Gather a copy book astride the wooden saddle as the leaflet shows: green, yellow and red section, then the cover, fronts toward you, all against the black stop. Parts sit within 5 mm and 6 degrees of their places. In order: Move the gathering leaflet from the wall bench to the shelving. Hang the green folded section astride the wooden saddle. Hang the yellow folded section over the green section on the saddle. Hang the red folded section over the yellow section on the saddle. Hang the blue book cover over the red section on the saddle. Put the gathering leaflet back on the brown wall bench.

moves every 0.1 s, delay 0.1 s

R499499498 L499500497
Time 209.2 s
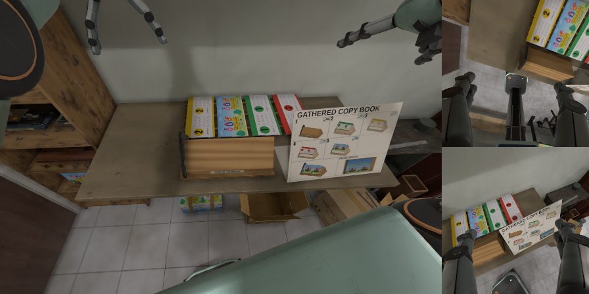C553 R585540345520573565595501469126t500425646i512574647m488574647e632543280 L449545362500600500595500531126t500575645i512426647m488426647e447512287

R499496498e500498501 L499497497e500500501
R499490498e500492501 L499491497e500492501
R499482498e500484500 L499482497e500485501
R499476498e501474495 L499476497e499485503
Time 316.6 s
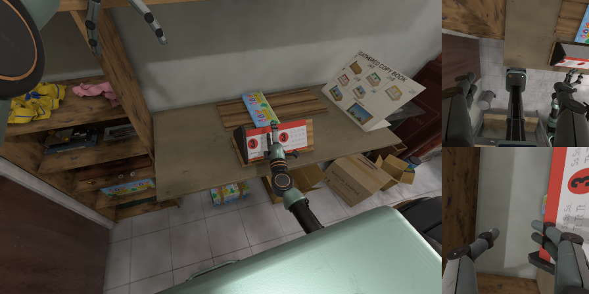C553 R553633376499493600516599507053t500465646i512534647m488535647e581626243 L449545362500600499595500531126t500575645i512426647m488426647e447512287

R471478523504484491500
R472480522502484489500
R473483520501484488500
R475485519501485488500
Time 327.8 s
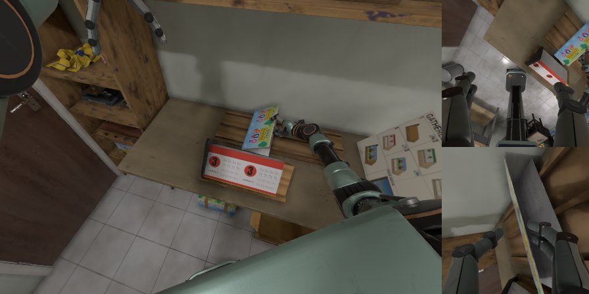C553 R569662412457549576538586465034t500474646i512525647m488526647e591612291 L449545362500600499595500531126t500575645i512426647m488426647e447511286

R491497500t500506500i500495500m500495500
R492504500501499500500t500509497i500492498m500493498
R493508499502499498500t500503500i500496500m500497500
R494508499502498497500t500503500i500496500m500496500
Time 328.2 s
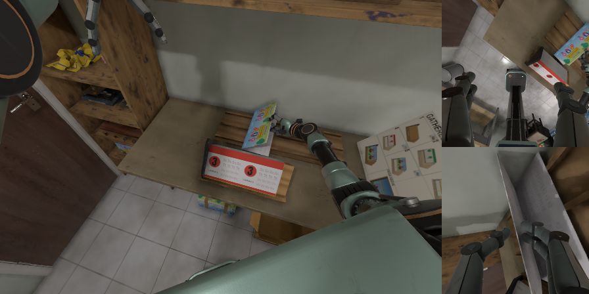C553 R566661413455547576535587467014t500485645i512516646m488516646e590613291 L449545362500600499595500531126t500575645i512426647m488426647e447511286

R495507499502497496500t500500501i500499500m500499500
R495505499503497495500t500513494i500489496m500490496
R497504498503497495500t500500501i500499500m500498500
R499503497503497495500t500505498i500496499m500496499
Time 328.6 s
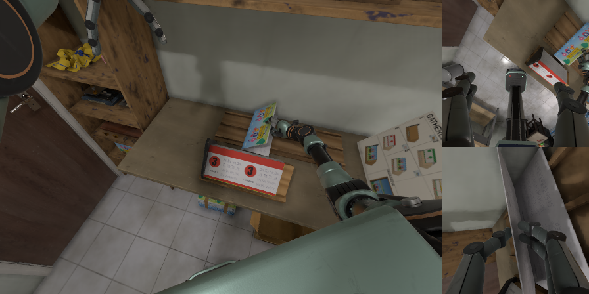C553 R563665413455547576542586471003t500490644i512510646m488511645e587614292 L449545362500600499595500531126t500575645i512426647m488426647e447511286

R500501497503497494500t500505498i500496499m500496499
R500501497503497494500
R500501497504497495500t500502500i500498500m500498500
R500501497503497495500t500500501i500499500m500499500
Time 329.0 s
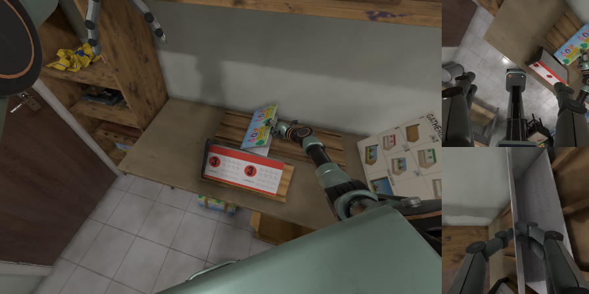C553 R564666413456548576550583477000t500493643i512507645m488509645e586614292 L449545362500600499595500531126t500575645i512426647m488426647e447511286

R500500498502498497500t500499500i500501500m500500501
Ri500499500
Rt500500501i500499500
R499498498t500503500i500497499m500498499
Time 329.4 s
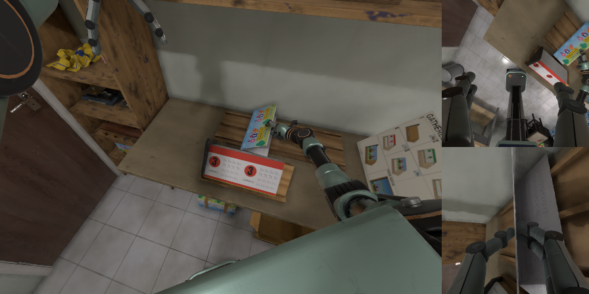C553 R564667412455547576554582481001t500491644i512509646m488509646e586614292 L449545362500600499595500531126t500575645i512426647m488426647e447511286

Rt500513494i500490495m500491495
Rt500523486i500481490m500482491
Rt500528481i500476487m500478488
hold
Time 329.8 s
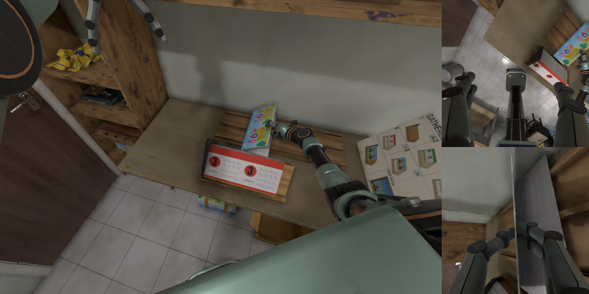C553 R564667412455547576554582481000t500494643i512507645m488507645e586614292 L449545362500600499595500531126t500575645i512426647m488426647e447511286

hold
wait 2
R499497498
hold
hold
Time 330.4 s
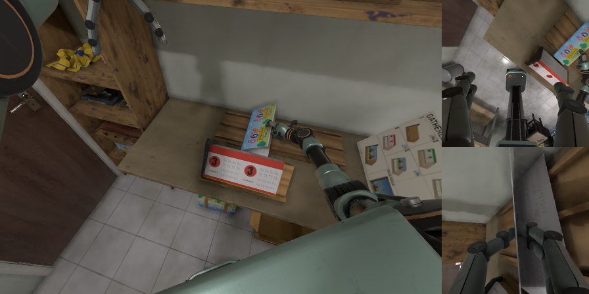C553 R564667412455547576554582481000t500494643i512506645m488507645e586614292 L449545362500600499595500531126t500575645i512426647m488426647e447511286

hold
R501488498500500501500
R503477497501500502500
R505466496502500504500
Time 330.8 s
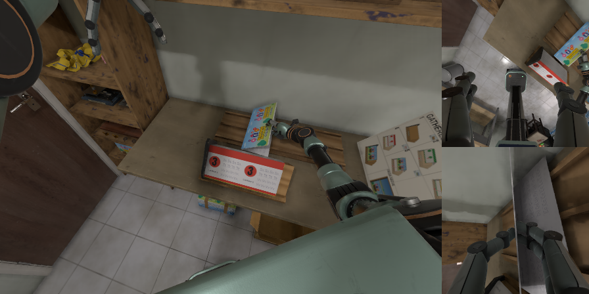C553 R564664412455547576553582481000t500494643i512506645m488507645e588614291 L449545362500600499595500531126t500575645i512426647m488426647e448511286

R507458494502500506500
R510452493503500508500
R513450491504500511500
R515450490505500514500
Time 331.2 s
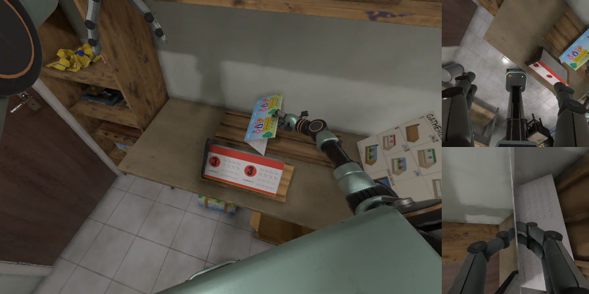C553 R568646410451539578545588484000t500494643i512506645m488507645e598611286 L449545362500600499595500531126t500575645i512426647m488426647e447511286

R513453489507500515500
R499460491509503514500
R483468493511507512500
R472474494512510510500
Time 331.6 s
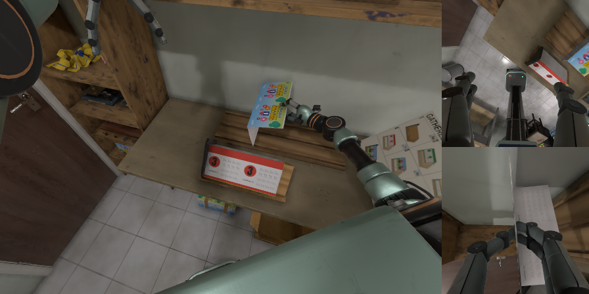C553 R570627407447520583525596493000t500494643i512506645m488507645e610604280 L449545362500600499595500531126t500575645i512426647m488426647e447512286

R469478495512511508500i500477486m500479489
R475479494511513507500
R485480493509514507500
R492480491508515507500
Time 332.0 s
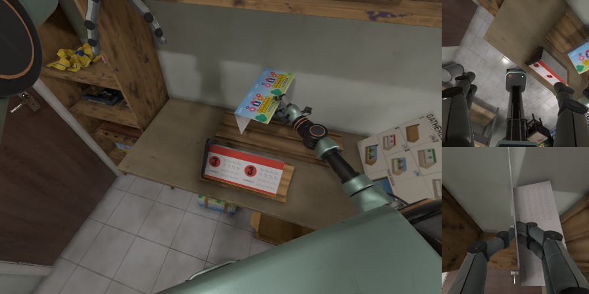C553 R560618405462500593513599505000t500494643i512506645m488507645e605611274 L449545362500600499595500531126t500575645i512426647m488426647e448512286

R498481490507516506500
R503482489505517506500
R506485488503517506500
R510488486503517505500
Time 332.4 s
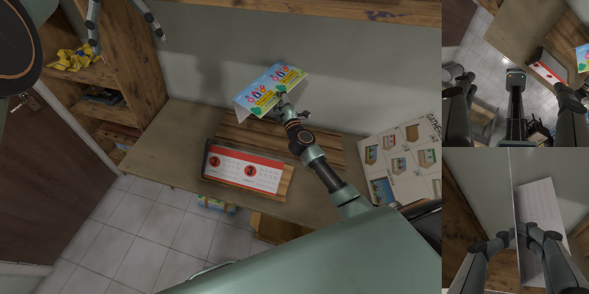C553 R561610401486490599506599511000t500494643i512506645m488507645e598618269 L449545362500600499595500531126t500575645i512426647m488426647e447512287

R514490486502517504500
R518492485501518504500
R519494484500518504500
R521497482499518504500
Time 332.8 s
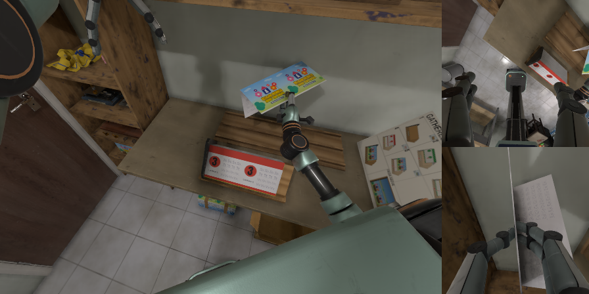C553 R568607395513488598503599511000t500494643i512506645m488507645e593621265 L449545362500600499595500531126t500575645i512426647m488426647e447512287

R522499481498518504500
R523501481497518503500
R523502481496518502500i500476486m500480490
R524504480496518501500
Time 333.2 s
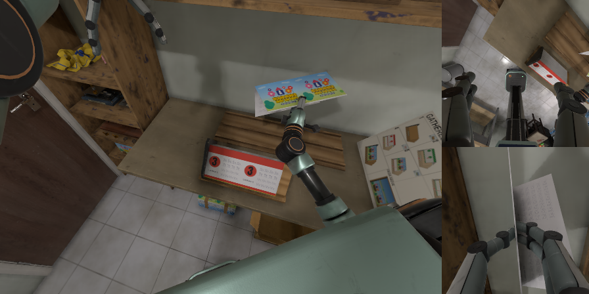C553 R579608388539494592500600507000t500494643i512506645m488507645e590623262 L449545362500600499595500531126t500575645i512426647m488426647e447512287

R523505480496517501500
R518505483496514501500
R512503488497509501500
R507501493499505500500
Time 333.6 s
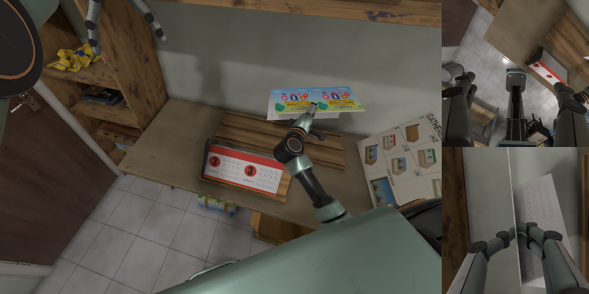C553 R589611380558500581499600500000t500494643i512506645m488507645e587624261 L449545362500600499595500531126t500575645i512426647m488426647e447512287

hold
hold
hold
B500502499
B501509497
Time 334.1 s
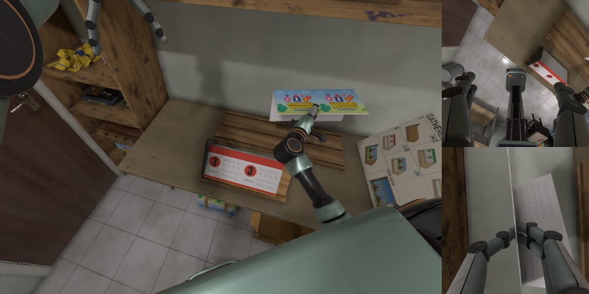C553 R590611379560500580500600500000t500494643i512506645m488507645e587624261 L449545362500600499595500531126t500575645i512426647m488426647e447512287

B503518494
B505527491
B506537488
B507546484
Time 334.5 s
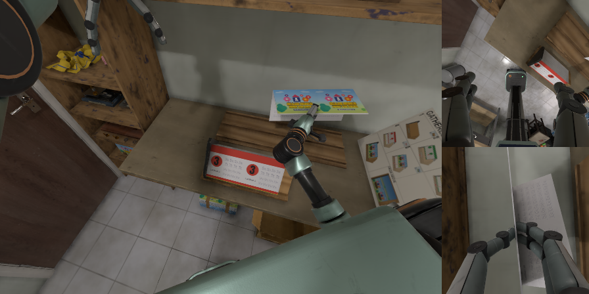C553 R589611379560501580499600500000t500494643i512506645m488507645e585625261 L448545362499600499595501531126t500575645i512426647m488426647e445512286

B509551482
B510556481
B511562479
B511565477
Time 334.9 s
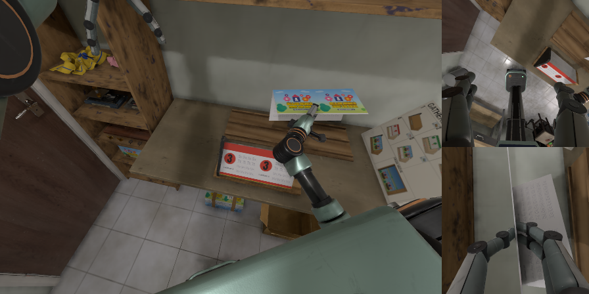C553 R589611379560500580500600500000t500494643i512506645m488507645e587625261 L449545362500600500595500531126t500575645i512426647m488426647e447512287

B512568476
B512566477
B512566477
B511564478
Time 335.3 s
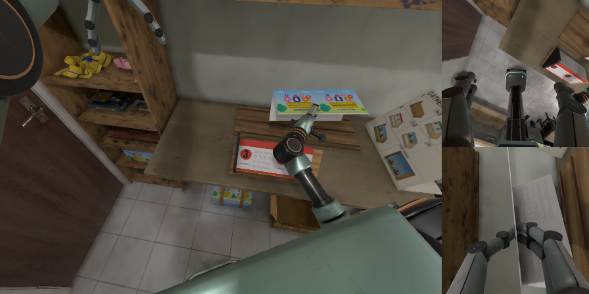C553 R590611379560500580500600500000t500494643i512506645m488507645e587624261 L449545362500600499595500531126t500575645i512426647m488426647e448512287

B510561479
B510558480
B509550483
B507543485
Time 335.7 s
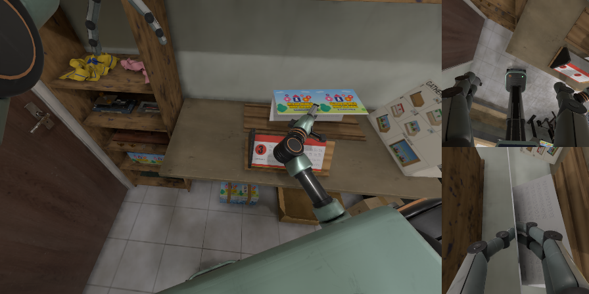C553 R590611379560500580500600500000t500494643i512506645m488507645e588624261 L449545362500600499595500531126t500575645i512426647m488426647e448512287

B506536488
B504528490
B503518494
B501508497
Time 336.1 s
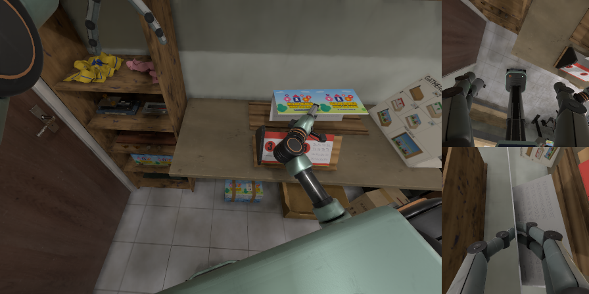C553 R590611379560500580500600500000t500494643i512506645m488507645e589624261 L449545362500600500595500531126t500575645i512426647m488426647e449512287

hold
hold
hold
hold
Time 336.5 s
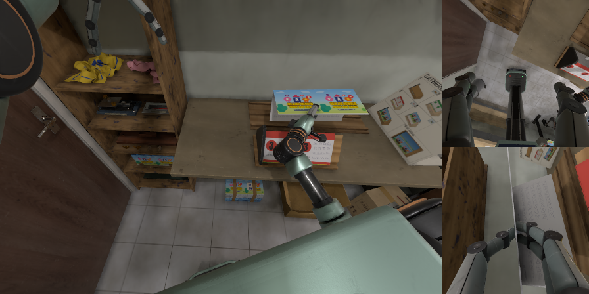C553 R590611379560500580500600500000t500494643i512506645m488507645e587624261 L449545362500600499595500531126t500575645i512426647m488426647e447512287

hold
R498508498500500500500
R501520497500500501500
R503533494499500502500
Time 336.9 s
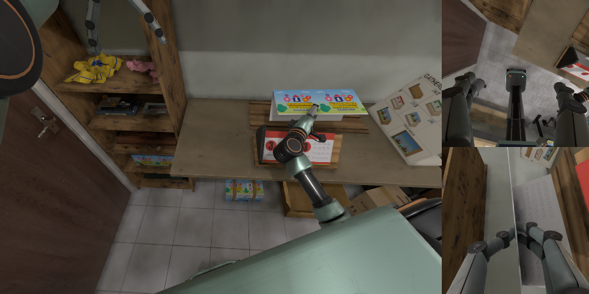C553 R590612379560500580499600500000t500494643i512506645m488507645e587625261 L449545362500600499595500531126t500575645i512426647m488426647e448512287

R503541491499500503500
R500541484
R497536478
R495532473
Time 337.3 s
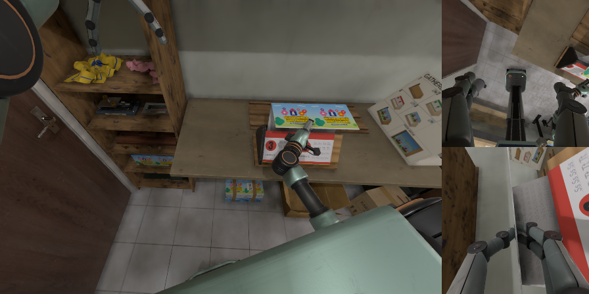C553 R591629375561503580496600499000t500494643i512506645m488507645e584626254 L449545362500600499595500531126t500575645i512426647m488426647e447512286

R495531470
R495530470
R495528473
R494520481
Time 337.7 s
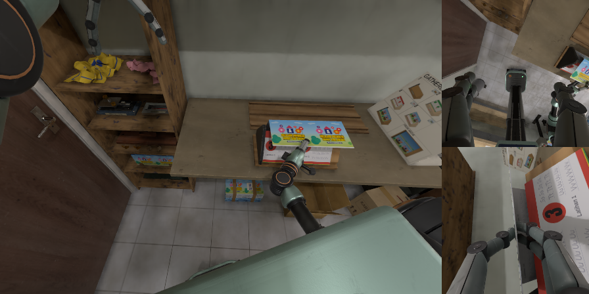C553 R589644364560503580496600499000t500494643i512506645m488507645e580627243 L449545362500600499595500531126t500575645i512426647m488426647e448512287

R492512488
R489505495i500475485m500481491
R489501498
R492499499
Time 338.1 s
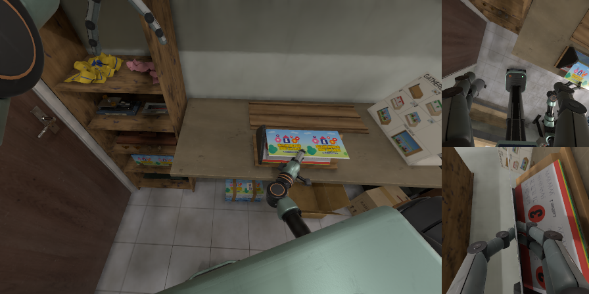C553 R585650358560503580496600499000t500494643i512506645m488507645e574628239 L449545362500600499595500531126t500575645i512426647m488426647e447512287

R497499499t500520488i500481490m500485493
R499503500501500498500t500507496i500493497m500495497
R499507500501500496500t500499500i500501500m500501500
R499509498499499497500t500498500i500502500m500502500
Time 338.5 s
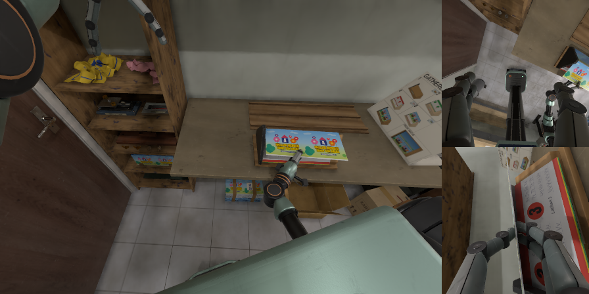C553 R584651358561502579497600499000t500494643i512506645m488507646e572628239 L449545362500600499595500531126t500575645i512426647m488426647e447512287

R499508497497499499500t500501500i500500499m500501500
R499510498495500500500t500500499i500500499m500501500
R499513500493500500500t500497500i500503500m500504500
R500514501492500500500t500488501i500511501m500510501
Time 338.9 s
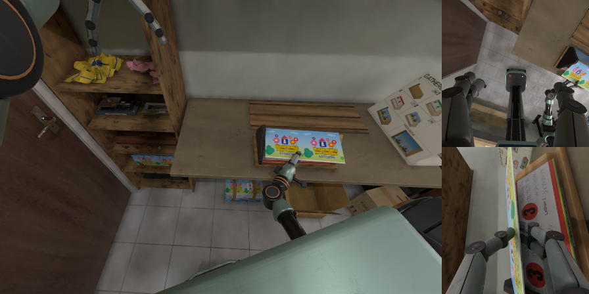C553 R584656358560504580500600495001t500491644i512509645m488509646e571628239 L449545362500600499595500531126t500575645i512426647m488426647e448512287

R500514503491500501500t500491501i500507501m500505501
R500513504491500501500t500489501i500510501m500510501
R500513505491500500500t500495500i500504500m500505500
R500514504492500500500t500493500i500507500m500509500
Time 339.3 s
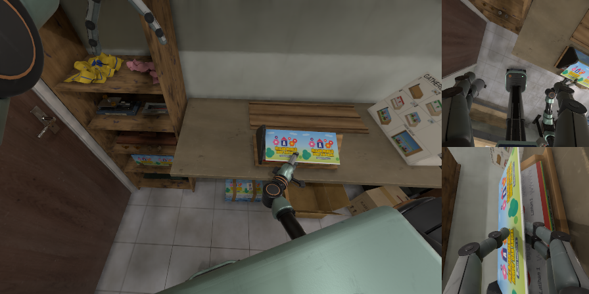C553 R584662360560514578499598483020t500481645i512518646m488517647e571629242 L449545362500600499595500531126t500575645i512426647m488426647e448512287

R500513504492500501500t500496500i500504500m500505500
R500512503493500501500t500494500i500506500m500506500
R499511502493500501500i500505500m500505500
R499508503494500500500t500495500i500506500m500506500
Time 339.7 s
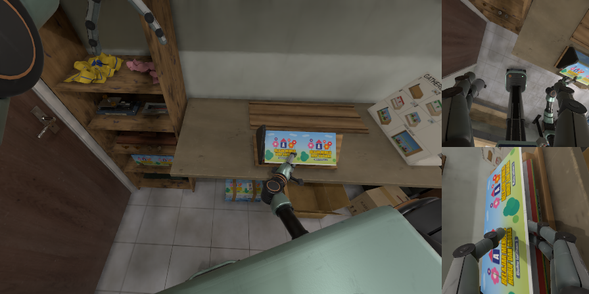C553 R584669362560524576499596471034t500474645i512525646m488525647e571629245 L449545362500600499595500531126t500575645i512426647m488426647e448512287

R500506503495500500500t500496500
R500505501496500500500t500495500i500505500m500505500
R500503499t500496500m500505500
R500502496499500501500t500496500i500503500m500508500
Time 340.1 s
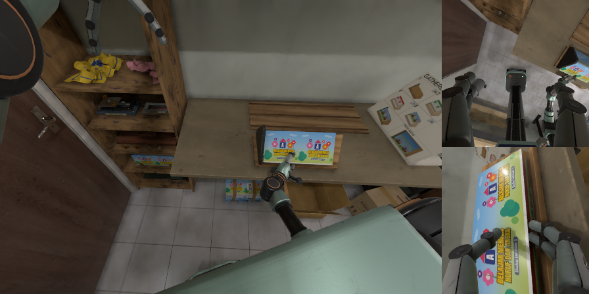C553 R584672363560530574499593464044t500468645i512531646m488528646e571629247 L449545362500600499595500531126t500575645i512426647m488426647e448512287

R499502492m500509501
R499494484503500500500m500503500
R499486476506500499500
R498479473510500499500m500499500
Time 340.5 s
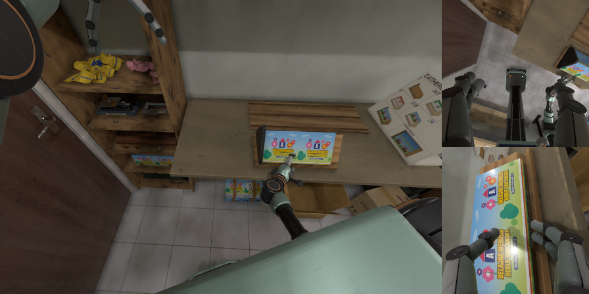C553 R584673359560530574498593464053t500465645i512534646m488536646e571629244 L449545362500600499595500531126t500575645i512426647m488426647e447512286

R498475472513500499500
R499476478513500499500
R499481484512500499500
R499489491508500499500
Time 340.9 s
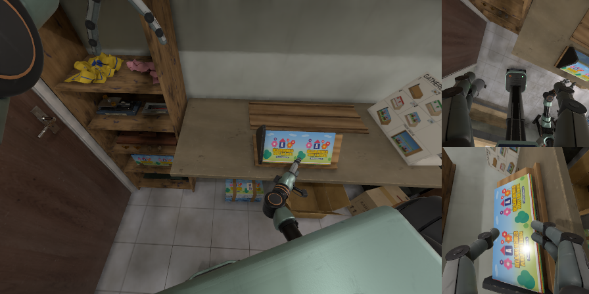C553 R583663349560517578499598480053t500464645i512534646m488535646e571627232 L449545362500600500595500531126t500575645i512426647m488426647e448512287

R499494495505500500500
hold
R500498498
hold
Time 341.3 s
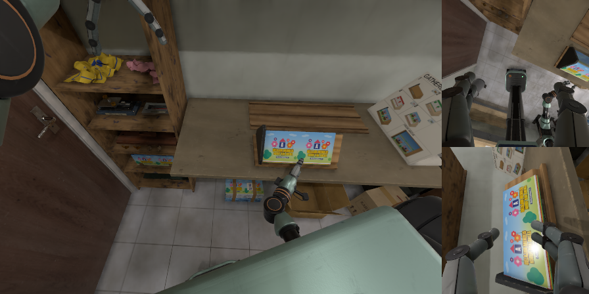C553 R583660347560510579499599488053t500464645i512534646m488535646e571626229 L449545362500600499595500531126t500575645i512426647m488426647e447512287

hold
hold
hold
R500500499
R501500499
